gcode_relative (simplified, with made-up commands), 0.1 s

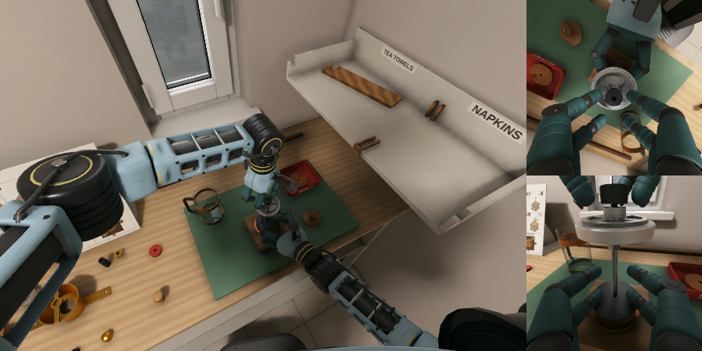R 452 -80 100, 85 49 -21, 50 -87 0, 31, tips 19 -23 131, 19 24 131, -19 24 131, -19 -24 131. L 468 -66 200, 1 0 -100, -72 69 0, 29, tips 18 23 131, 19 -23 131, -19 -18 130, -19 18 130. Base. Camera 121 -13 761, 59 -10 -80, -16 -99 0

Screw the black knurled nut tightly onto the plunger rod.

T1 G91 G1 X0.0 Y0.0 Z0.0 A0.0 B0.0 C0.0 S31.0
T2 G91 G1 X-1.8 Y1.4 Z0.0 A0.0 B0.0 C6.5 S27.6
